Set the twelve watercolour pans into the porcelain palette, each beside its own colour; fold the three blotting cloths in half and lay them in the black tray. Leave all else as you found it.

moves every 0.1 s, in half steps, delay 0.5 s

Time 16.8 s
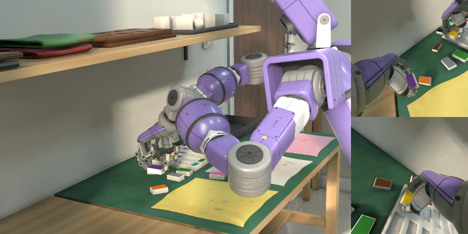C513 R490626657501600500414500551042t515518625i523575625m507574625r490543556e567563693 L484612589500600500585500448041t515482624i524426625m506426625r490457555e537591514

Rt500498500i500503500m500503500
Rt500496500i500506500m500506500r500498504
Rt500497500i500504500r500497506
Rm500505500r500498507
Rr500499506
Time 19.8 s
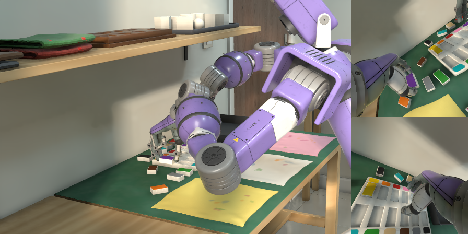C513 R511613678499600500440500580055t515512625i524582625m506582625r490541566e580554709 L491614617500600500585500448041t516482624i524426625m507426626r490457555e522597534

R569502567499534498500 L521506578
R568504565499534498500i500501500 L521506576
R569506567502536499500 L521504578
R569506567502536499500 L521504576
R567506563499534498500e557488518 L521504576
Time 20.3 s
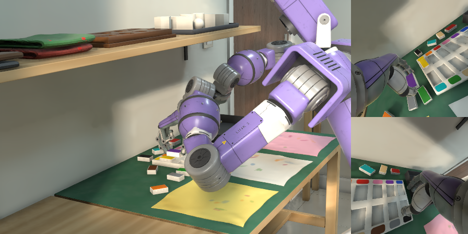C513 R529613695499600500467500595056t515511625i524582625m506582625r490541566e593554719 L497615637500600500585500448041t516482624i524426625m507426626r490457555e517604557

R565506564499532498500t500499500m500501500e558478515 L521506576
R566506566500534500500e559488512 L521504576
R568506565500534500500 L521504576
R569506567500534500500 L521504578
R568506565501534497500 L521504576e507478560
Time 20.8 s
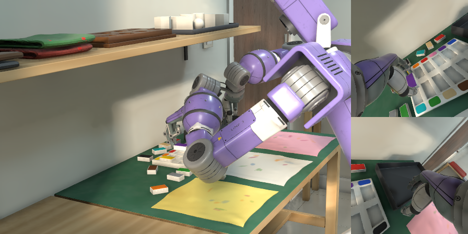C513 R547615712499600500498500600056t515511625i524583625m506582625r490541566e609556726 L502616657500600500585499448041t516482624i524426625m507426626r490457555e517606577

R566506566501534497500 L522504575e497460555
R566506566500534500500 L520506574e494454552
R568506565500534500500 L518512568e505468550
R565508562502534499500 L516518558e517486545
R546514544502524499500 L511526537e517502525
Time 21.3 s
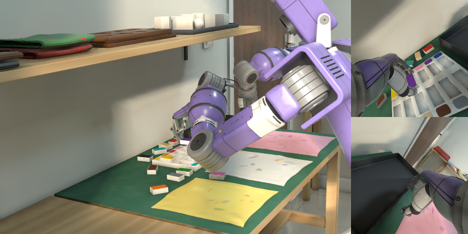C513 R564616729499600499528501596057t515511625i524583625m506583625r490541566e626554729 L507618677500600500585499448041t516482624i524426625m507426626r490457555e520604596

R525520524500514500500 L504530514
R508516510 L500524500t500488498i499506499
R501510502 L499512498
hold
R500502500
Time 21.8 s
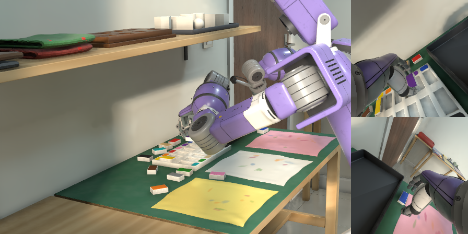C513 R581618745500600500555500584057t515511625i524583625m506583625r490541566e640556730 L512621694500600500585500448041t516482624i524426625m507426626r490457555e521596609

hold
hold
R501508502 L500502500
R501518502 L500504500
R500530504 L500506500
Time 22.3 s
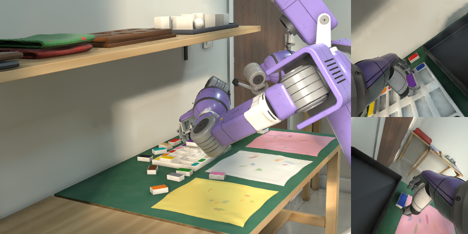C513 R583621747500600500558501582057t515511625i524583625m506583625r490541566e642557729 L512625695500600500585500448041t515482624i523426625m507426626r490457555e523598610

R500536504 L499508498
R501534502 L499508498
R500522500 L500506500
R500512500
R500504500
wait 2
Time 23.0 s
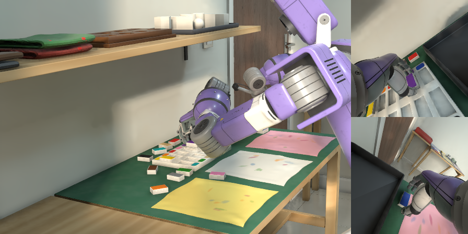C513 R583627748500600499558501582057t515511625i524583625m506583625r490541566e641559729 L512626695500600500585500448041t515482624i523426625m507426626r490457555e523599609

Rt500505500i500495500m500495500 Lt500494499i500503499m500503499
Rt500510500m500490500 Lt500501500i500501500m500501500
Rt500504500i500495500m500495500 Li500499500m500499500
Rt500504500i500495500m500495500 Lt500501500i500498500m500498500
Rt500499500i500495500m501500500 Lt500501500i500497500m500497500
Rt500504499i500499500m500498500 Lt500502500i500497500m500496500
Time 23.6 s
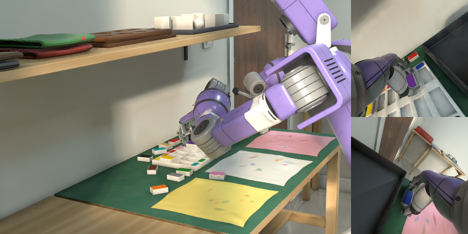C513 R583630748500600500558501582057t515511625i524583625m506583625r490541566e641560730 L512626695500600500585500448041t515482624i523426625m507426625r490457555e523599609

Rt501509499i500499500m500497499r500500498 Lt500504500i500495500m500493500r500502504
Rt501513498i499498500m500495499r500500497 Lt500502500m500493500r500503506
Rt501511498i499496499 Lm499494500r500502508
Rt500511498i499493499m500493498r500500497
Ri500493499m500492498r500500497 Lr500500504
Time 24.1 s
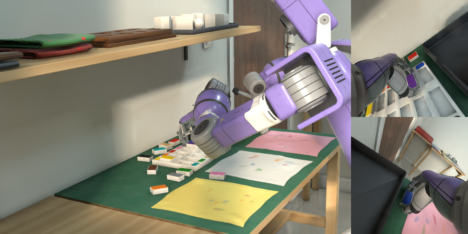C513 R583630748500600500558501582045t515516625i524575625m506576625r490541566e641560730 L512627695500600500585500448046t515485624i524424625m507424625r490457555e523599609

Lr500500503
Rr500500497 Lm500501500
hold
hold
R500484500i499495499r500501498 L500488500m500502500
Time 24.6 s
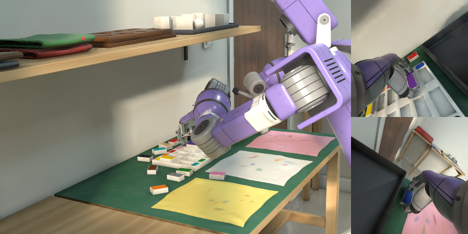C513 R583630748500600500558501582042t515519624i523576625m506576625r490541562e641560730 L512627695500600500585500448055t515488624i524419625m506417625r490459563e523599609

R499468498 L498476501t500501500i500499500m500500501
R501452491 L496462506
R505448485r500501499 L493458509t500502500i500498500m500499500
R506452482 L492464512i500498500
R506466484 L492474512
R502482490
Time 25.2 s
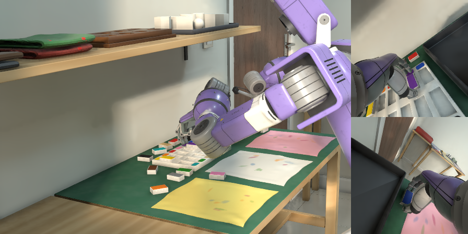C513 R583628748500600500558500582041t515518624i524575625m507575625r490541558e641560730 L512625695500600500585500448054t515488624i524419625m506418625r490459566e523599609

hold
hold
hold
Lt500501500i500499500
Lt500506501i498493501m499510497
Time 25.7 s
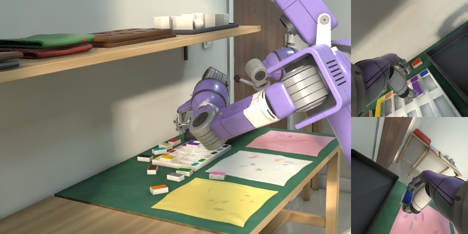C513 R584617744499600500558501582041t515518624i523575625m507575625r490542556e644557729 L510617697500600500585500448057t515489624i524417625m506417625r490459566e522594613

Lt500514501i495485501m499530480
Lt500519499i494483499m500536462
Lt500517498i493485497m501528458
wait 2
Lm500501494
Lm500499495
